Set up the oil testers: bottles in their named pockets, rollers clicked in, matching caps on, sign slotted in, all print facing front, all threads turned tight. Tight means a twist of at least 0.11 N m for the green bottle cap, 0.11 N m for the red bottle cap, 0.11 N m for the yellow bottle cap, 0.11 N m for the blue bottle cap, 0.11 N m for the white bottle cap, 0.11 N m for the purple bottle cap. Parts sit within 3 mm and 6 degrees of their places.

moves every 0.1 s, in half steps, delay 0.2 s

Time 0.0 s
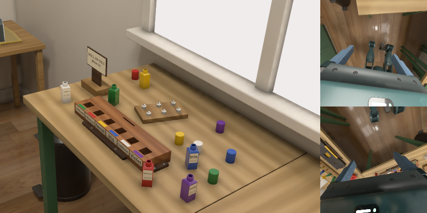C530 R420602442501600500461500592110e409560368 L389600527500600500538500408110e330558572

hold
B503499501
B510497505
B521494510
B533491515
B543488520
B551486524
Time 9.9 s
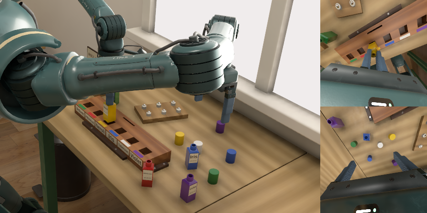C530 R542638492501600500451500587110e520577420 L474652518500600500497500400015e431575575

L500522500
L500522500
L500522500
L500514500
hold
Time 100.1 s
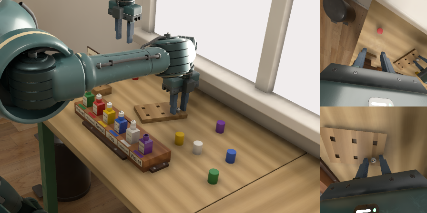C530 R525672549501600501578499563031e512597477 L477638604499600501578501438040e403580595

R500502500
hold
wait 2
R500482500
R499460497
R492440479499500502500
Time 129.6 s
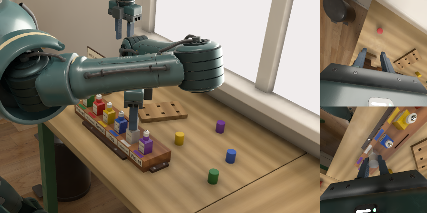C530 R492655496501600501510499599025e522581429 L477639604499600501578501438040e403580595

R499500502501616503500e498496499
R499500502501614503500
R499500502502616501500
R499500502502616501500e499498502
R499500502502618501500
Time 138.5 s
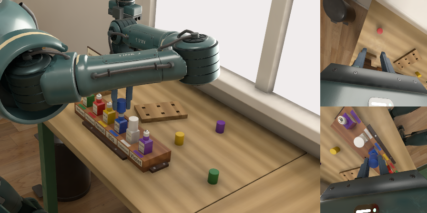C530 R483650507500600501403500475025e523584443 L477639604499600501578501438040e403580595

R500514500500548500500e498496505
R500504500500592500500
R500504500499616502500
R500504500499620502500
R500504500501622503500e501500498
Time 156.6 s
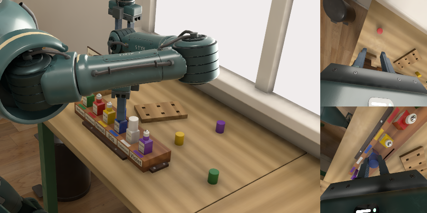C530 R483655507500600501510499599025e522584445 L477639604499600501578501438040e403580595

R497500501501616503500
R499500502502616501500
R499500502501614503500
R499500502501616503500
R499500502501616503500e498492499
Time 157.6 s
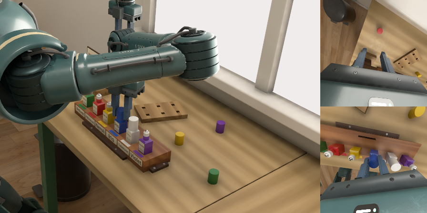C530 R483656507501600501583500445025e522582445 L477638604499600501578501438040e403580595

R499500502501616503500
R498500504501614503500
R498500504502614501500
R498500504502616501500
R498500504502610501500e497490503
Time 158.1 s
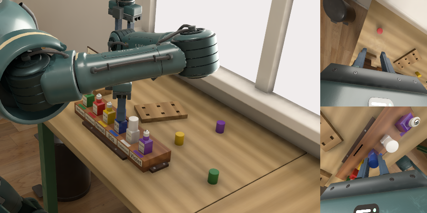C530 R483656507500600501497501400026e522581445 L477638604499600501578501438040e403580595

R501500503502572501500
R501500503502532501512
hold
hold
hold
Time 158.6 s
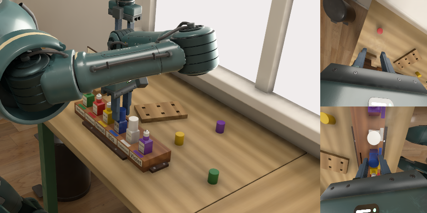C530 R483656507500600501439501421035e521579445 L477639604499600501578501438040e403580595

hold
hold
R501480498
R504458500498494499506
R522452501498464499500
R540460502498430499500
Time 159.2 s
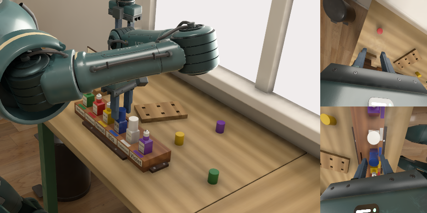C530 R483653507500600502439501421038e521579445 L477639604499600501578501438040e403580595

R556474503500404500500
R564488504500390500500
R566506503500386500500e506518476
R566520503501384498500e506520481
R566534503501382498500e506526485
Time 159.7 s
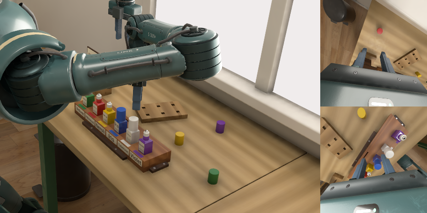C530 R495646508500600500506500400044e522579439 L477638604499600501578501438040e403580595

R566542503501384498500
R566548503500384500500
R566546503500384500500
R567546501501384498500
R563544501501390498500e502522501
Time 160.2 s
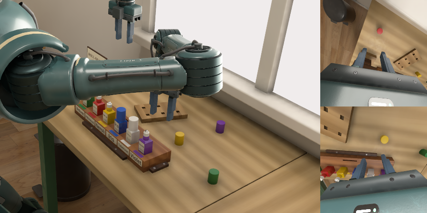C530 R512655509500600500589500454044e523586435 L477639604499600501578501438040e403580595

R548540501500412500500e501518507
R531532503498442499500e500512509
R514518502501472498500
R506508501501490498500
hold
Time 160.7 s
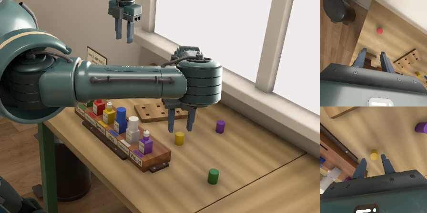C530 R525665509500600499596500527044e524592436 L477639604499600501578501438040e403580595

hold
hold
R498516499
R498532499502500501500
R498540499
R500538500
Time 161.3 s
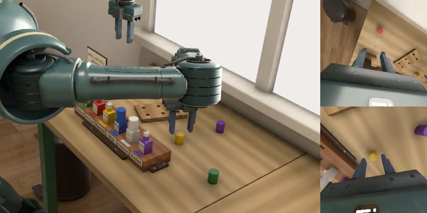C530 R525667509501600500596499529044e524593436 L477638604499600501578501438040e403580595

R500524500
hold
R500500500
R500500500500500500460
R500500500500500500460
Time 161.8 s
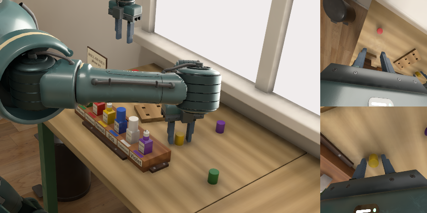C530 R525674509501600501596499529044e524596437 L477639604499600501578501438040e403580595

R500500500500500500460
hold
hold
hold
hold
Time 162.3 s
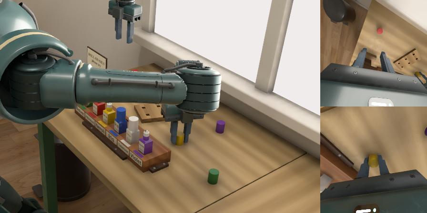C530 R525674509501600501596499529025e524596437 L477639604499600501578501438040e403580595

hold
R495480502501488498500
R486462503501472498500
R466450507500438500500
R448452510498406499500
R436450511498388499500e498474514
R436450511498386499500e497472516
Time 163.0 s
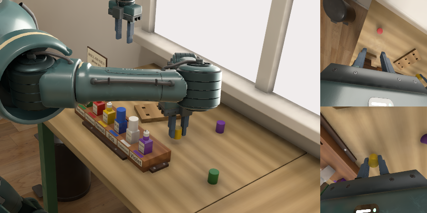C530 R522668510501600501587498549025e524594436 L477638604499600501578501438040e403580595

R436450511499386502500e496474518
R436452511499384502500e496476520
R436450511500382500500
R436450511498382499500
R436452511498384499500
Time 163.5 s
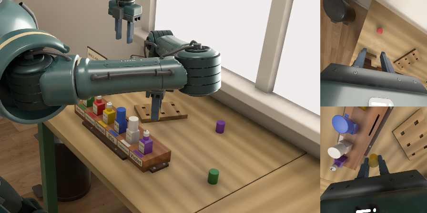C530 R505655513501600501504499600025e523587440 L477639604499600501578501438040e403580595

R436458511498384499500
R436472511500384500500e492486534
R436486511500384500500e489490539
R435500513498386499500
R438508512497392501500
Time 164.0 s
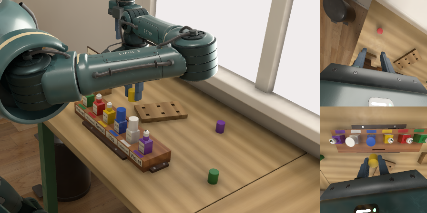C530 R489644515502600501416501554025e522582448 L477639604499600501578501438040e403580595

R449510511499410502500
R464508508499434502500
R481510505499466502500
R493510501500488500500
R500508500
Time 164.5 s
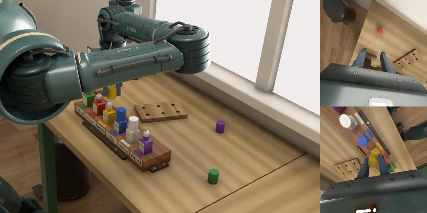C530 R474645518501600500404501471025e520584458 L477638604499600501578501438040e403580595

hold
hold
R500500500
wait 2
R500508500
R500516500
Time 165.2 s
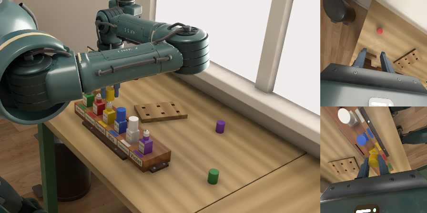C530 R474647518501600500406501466025e519585458 L477639604499600501578501438040e403580595

R500524500
R499524502
R499524502502500501500
R500524500502508501500
R501516498500548500500e499498502
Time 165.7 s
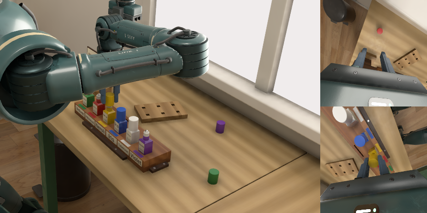C530 R474651519501600500406501466025e520588459 L477639604499600501578501438040e403580595

R500506500500592500500
R500504500499618502500
R500504500499622502500
R498504499501622503500
R498504499502620501500e501498498
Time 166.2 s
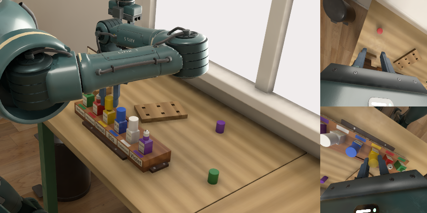C530 R474654519501600501405500530025e519588459 L477639604499600501578501438040e403580595

R498504499501622503500
R497504501501622503500e497494503
R497504501501624503500
R497504501501622503500
R497504501501622503500
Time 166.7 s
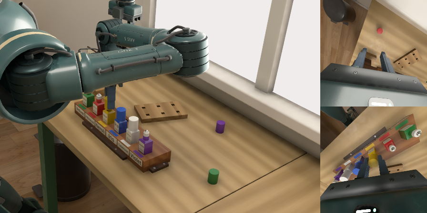C530 R474654518501600501481500598025e519587459 L477639604499600501578501438040e403580595

R497504503501622503500
R497504503501622503500e500494500
R497504503502622501500
R497504503502622501500
R498504504502622501500
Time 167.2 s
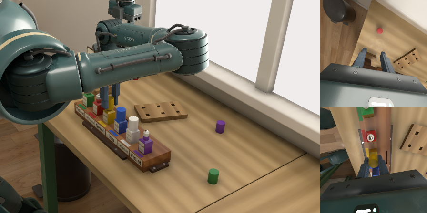C530 R474654518501600500578499563025e519586459 L477638604499600501578501438040e403580595

R498504504504624502500e497494501
R498504504502622501500
R498504504502622501500
R500504504502622501500
R500504504502624501500
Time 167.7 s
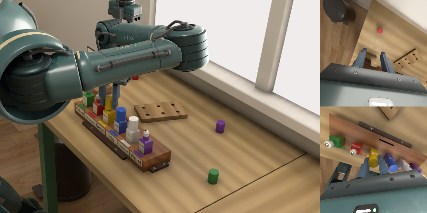C530 R474654518501600500592499462025e519584460 L477638604499600501578501438040e403580595

R501504503502624501500e497490501
R501504503502624501500
R501504503502622501500
R501504503502622501500
R499504502500614500510
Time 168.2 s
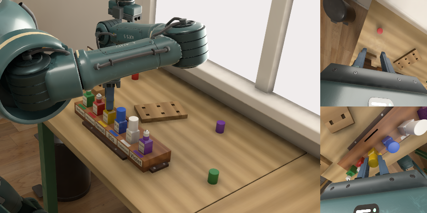C530 R474654518500600500510500400025e518582460 L477638604500600501578501438040e403580595

R499504502500576500508
R500502500500530500500
hold
R500498500500492500500
R500498500500454500500
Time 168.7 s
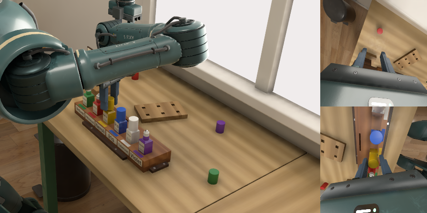C530 R473655519500600500447501416033e518582460 L477639604499600501578501438040e403580595

R500500500500414500500e500500500
R500500500500390500500
R500500500502386501500
R500500500502386501500
R500500500501384498500
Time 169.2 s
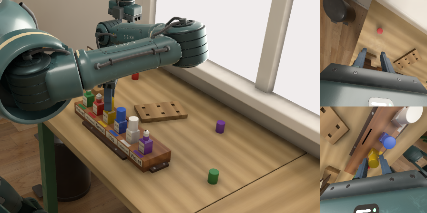C530 R473655519500600500505500400033e518582460 L477638604499600501578501438040e403580595

R500500500501386498500e499502502
R500500500501384498500
R502500501500384500500
R500500500500386500500
R500500500500386500500
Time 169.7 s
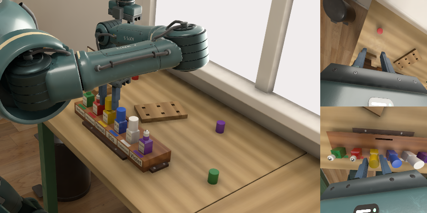C530 R473655519501600501588500452033e519584460 L477639604499600501578501438040e403580595

R500500500500386500500e500500500
R500500500500386500500
R500500500500386500500
R500500500500386500500
R500500500501384498500
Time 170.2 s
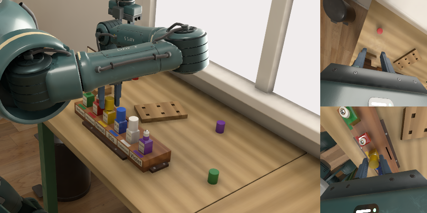C530 R474655519500600501587500549033e519585460 L477638604499600501578501438040e403580595

R500500500501384498500
R500500500500384500500e500500500
R500500500500386500500
R500500500500388500500
R500500500500386500500
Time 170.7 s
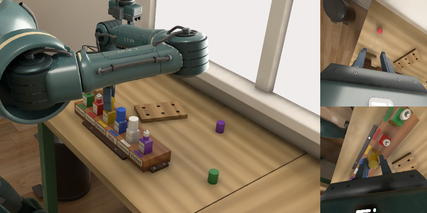C530 R474654519501600501502499600033e519587459 L477638604499600501578501438040e403580595

R502500501500384500500
R500500500500386500500e501496498
R500500500500394500467
R500498500500430500500
R500500500500472500500
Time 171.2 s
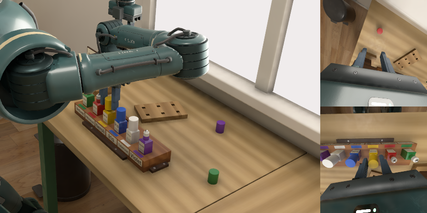C530 R474654518500600501416500555033e520588459 L477639604499600501578501438040e403580595

hold
hold
hold
hold
R499500502500546500500
R499500502500590500500
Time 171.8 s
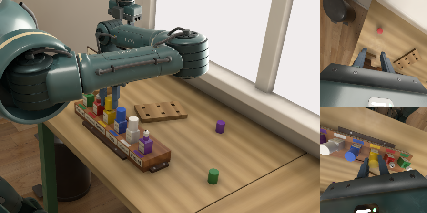C530 R474654518500600501407500536025e520588459 L477638604499600501578501438040e403580595

R500500500500612500500
R500500500502616501500
R500500500502614501500e502496496
R499500502501614503500
R497500501499614502500
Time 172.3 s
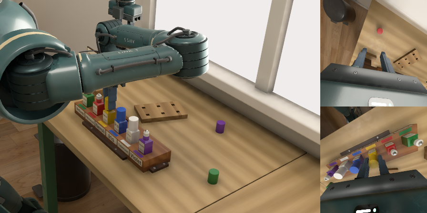C530 R474654518501600501463500593025e519588459 L477638604499600501578501438040e403580595

R497502501499616502500e497492503
R497500501502614501500
R497500501502616501500
R497500501502614501500
R497500501501616503500
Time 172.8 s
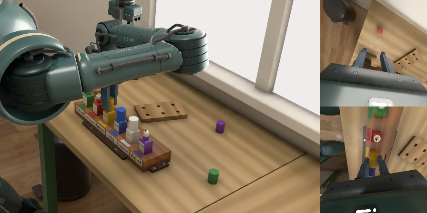C530 R474655518501600500559499581025e519586460 L477639604499600501578501438040e403581595

R497500501501616503500
R497500501501614503500
R497500501502614501500e501492498
R499500502502614501500
R499500502502614501500
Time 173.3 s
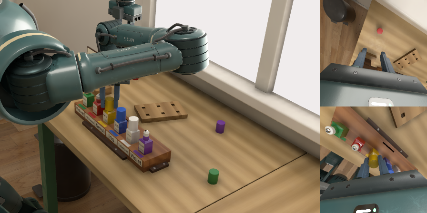C530 R474655518501600500600499491025e519586460 L477638604499600501578501438040e403580595

R499500502501614503500e498492499
R499500502502616501500
R499500502502614501500
R499500502502614501500
R499500502502616501500
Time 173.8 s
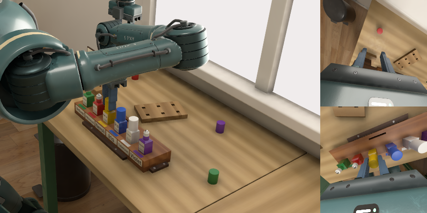C530 R474655518501600500545500411025e519583460 L477639604499600501578501438040e403580595

R499500502502616501500
R499500502500608500510e497488503
R499500502500570500508
R500500500500528500500
hold
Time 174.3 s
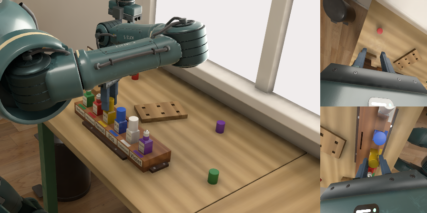C530 R474655519501600500451501413034e518582460 L477639604499600501578501438040e403580595

R500500500502492501500
R500502500500454500500
R500500500500412500500
R500500500500390500500
R500500500500386500500
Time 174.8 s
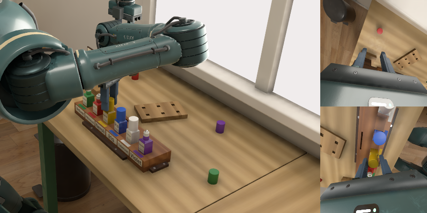C530 R474655519501600501465501406033e518582460 L477638604499600501578501438040e403580595

R500500500500386500500e499500502
R500500500501384498500
R500500500501384498500
R500502500500384500500
R502500501500384500500
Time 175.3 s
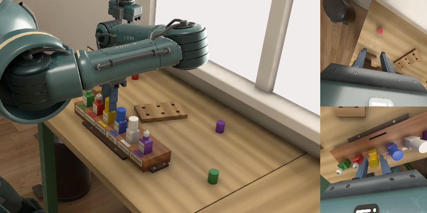C530 R473655519501600501561500421033e519583460 L477638604499600501578501438040e403580595

R500500500500386500500
R500500500500386500500
R500500500500386500500e500500500
R500500500500386500500
R500500500500386500500
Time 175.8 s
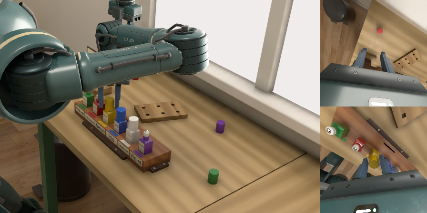C530 R474655519500600500599500512033e519586460 L477639604499600501578501438040e403580595

R500500500502384501500
R500500500502386501500
R500500500501386498500
R500500500501386498500e500498500
R500500500500386500500
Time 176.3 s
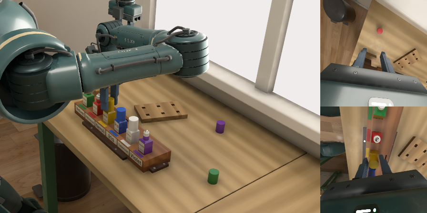C530 R474655519500600501542499591033e519587459 L477639604499600501578501438040e403580595

R500500500500384500500
R500500500500386500500
R500500500501386498500
R500500500501386498500e500498500
R500500500500392500467
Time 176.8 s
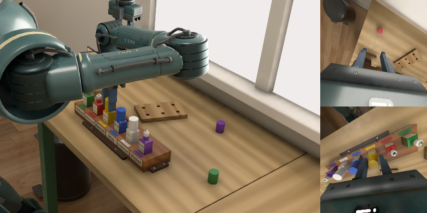C530 R473655519500600501445499583033e520588459 L477639604499600501578501438040e403580595

R500500500500430500500
R500500500500470500500
hold
hold
hold
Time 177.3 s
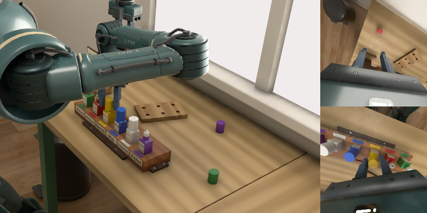C530 R474655519500600501406500535033e520588459 L477639604499600501578501438040e403580595

hold
hold
R500500500500508500500
R500500500500546500500
R500500500500588500500
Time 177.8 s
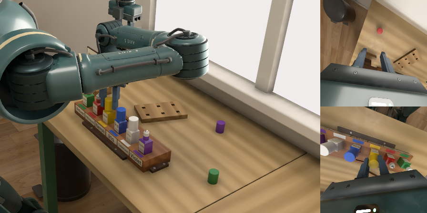C530 R474655519500600501407500536025e520588459 L477639604499600501578501438040e403580595

R500500500499610502500
R500500500499614502500e501494498
R498500499499614502500
R497500501500614500500
R497502501502614501500
